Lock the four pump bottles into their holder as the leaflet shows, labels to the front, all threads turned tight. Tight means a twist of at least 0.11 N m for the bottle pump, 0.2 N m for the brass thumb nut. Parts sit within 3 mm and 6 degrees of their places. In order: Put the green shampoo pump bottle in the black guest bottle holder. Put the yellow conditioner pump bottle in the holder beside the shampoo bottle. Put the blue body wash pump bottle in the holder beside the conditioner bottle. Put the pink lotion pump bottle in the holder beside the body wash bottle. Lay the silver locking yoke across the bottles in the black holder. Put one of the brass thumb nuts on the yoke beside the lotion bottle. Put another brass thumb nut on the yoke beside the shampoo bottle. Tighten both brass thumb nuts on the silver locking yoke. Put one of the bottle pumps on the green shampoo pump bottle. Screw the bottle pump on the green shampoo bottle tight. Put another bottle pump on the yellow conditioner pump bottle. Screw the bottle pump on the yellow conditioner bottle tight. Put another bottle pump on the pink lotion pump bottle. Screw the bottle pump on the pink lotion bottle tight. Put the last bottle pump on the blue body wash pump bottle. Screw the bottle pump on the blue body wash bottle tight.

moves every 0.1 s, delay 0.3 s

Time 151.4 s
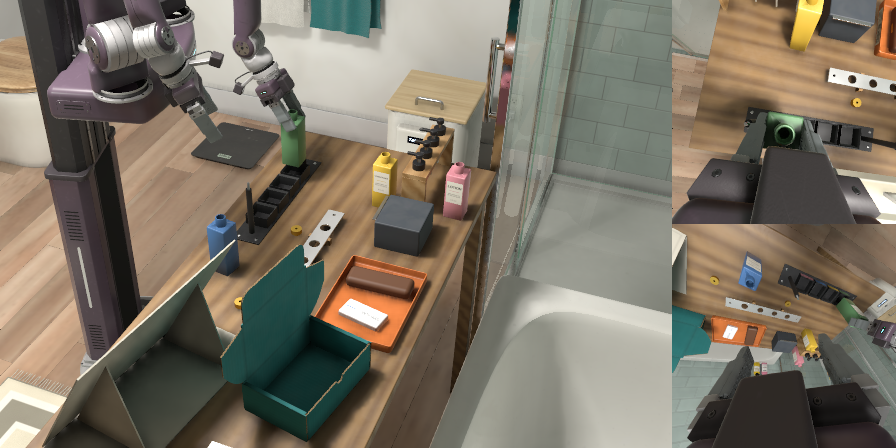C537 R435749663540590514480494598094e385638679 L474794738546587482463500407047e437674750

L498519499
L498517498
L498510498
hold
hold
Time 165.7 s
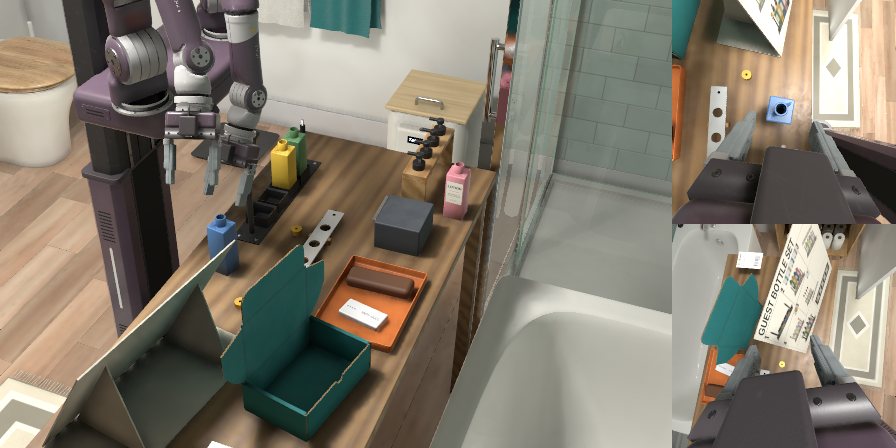C537 R433744601497584446400501506071e404639660 L438792654475587457413501550076e444676699

hold
hold
R496503497
R495503496 L499501500
hold
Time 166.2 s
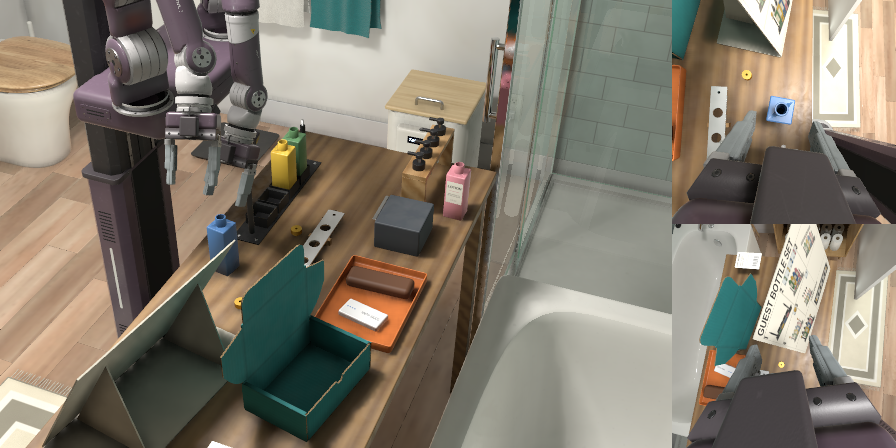C537 R433744601496584446400500507069e405639660 L438792654475587457413501550076e444675699

R497502498
hold
hold
L498513494500500500494
L497524488
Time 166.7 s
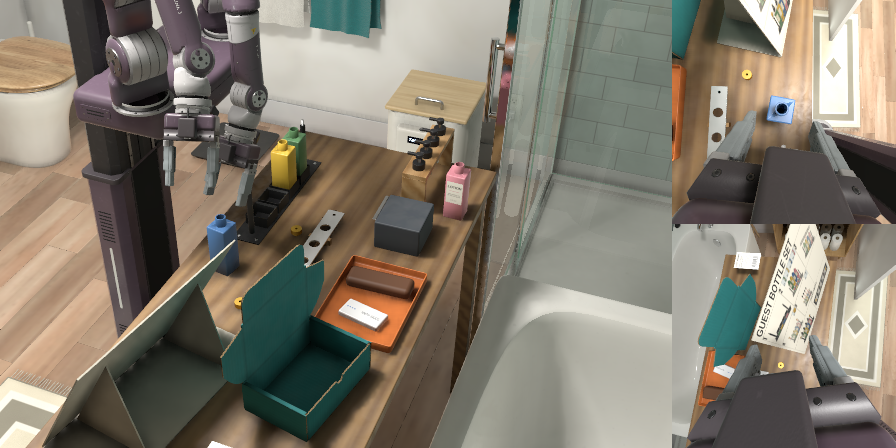C537 R432745600496584446400500507069e404640660 L438792655475587457413501550076e444675699

L494529486
L492528486500499500500
L491525487
L492521489
L495513494
L498506498
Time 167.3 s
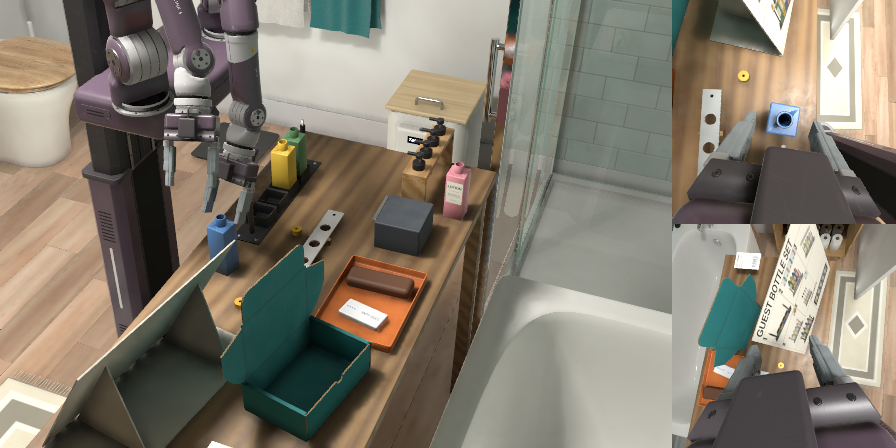C537 R432745600496584446400500507069e405640660 L437802649475587457413500550076e443685694

hold
L498501499500500500464
L498501499
hold
hold
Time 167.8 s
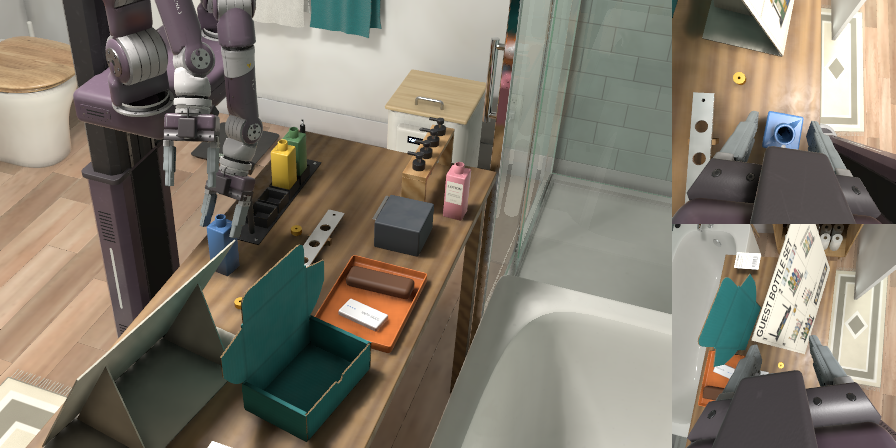C537 R432745600496584446400500507069e405640660 L435807647475587457413500549070e442691691

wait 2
L498490500
L498477500
L498463499500499500500
L498454499500498500500
L499449500500497500500
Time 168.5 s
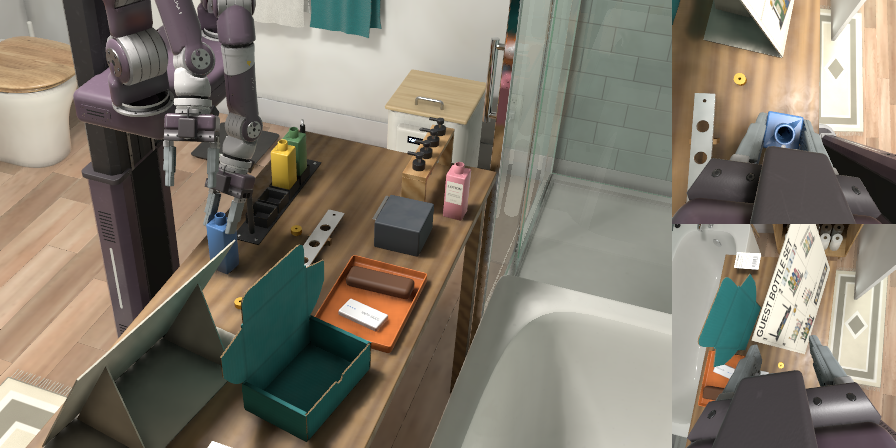C537 R432745600496584446400500507069e405640660 L435804647475587457413500549048e442690692

L499448501500497500500
L501449507500497500500
L504452515500497500500
L510461528500497500500
L514471538
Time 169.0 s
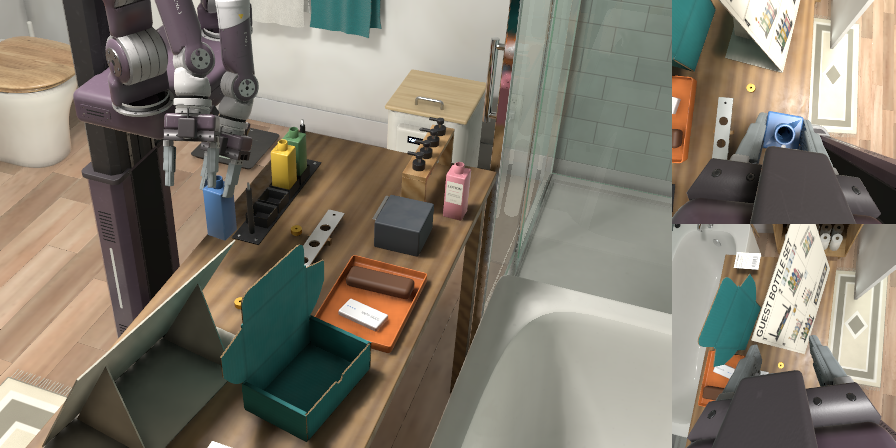C537 R432745600496584446400500507069e405640660 L436779648477587455411500545048e440669700

L516482545501498500500
L517490547501498500500
L517496549501498500500
L517501549501498499500
L517505550
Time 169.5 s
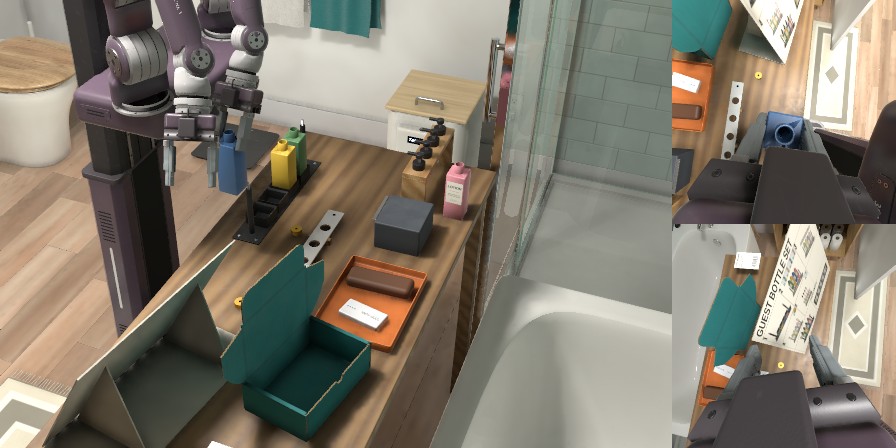C537 R432745600496584446400500507069e405640660 L443763666479586454409500541048e441651718

L517510549500499500500
L516518547500498500500
L514527543501498499500
L511537535
L509545527501499499500
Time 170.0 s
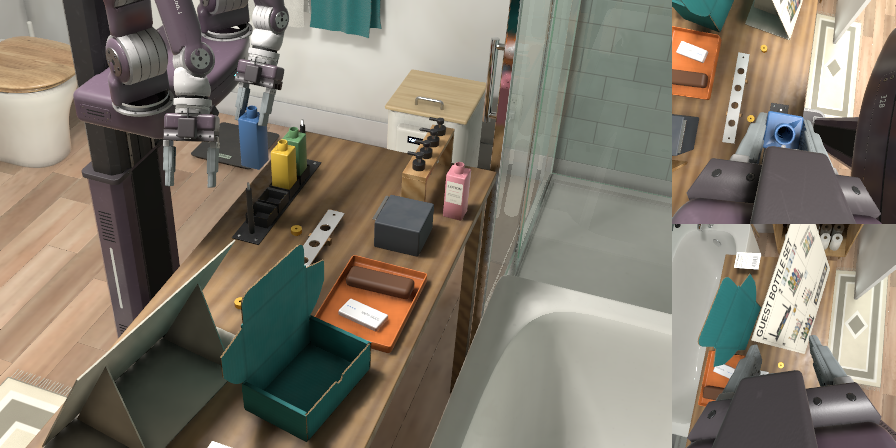C537 R432745600496584446400500507069e405640660 L453764691480586453408500539048e447647732

Re508500498 L505549517e542548499
L501548510
L499539505
L497527502
L497514500
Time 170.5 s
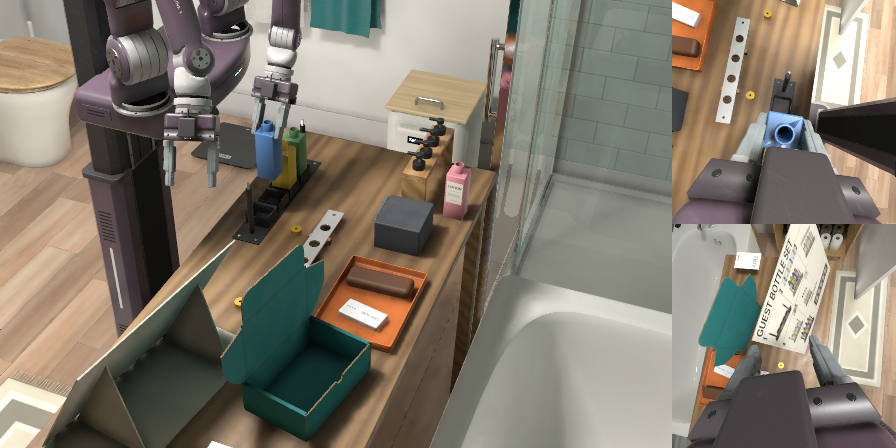C537 R432745600496584446400500507069e405639659 L458785706481586453407500538048e463663733

hold
hold
hold
hold
hold
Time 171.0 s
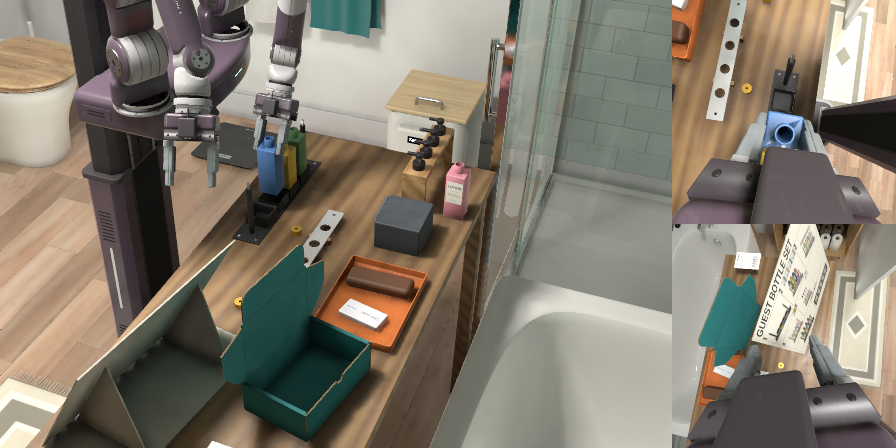C537 R432745600496584446400500507069e405639659 L458794707481586453407500537048e468674731

L497501497
hold
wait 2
L498509499
L498518500501500500500
L498521500
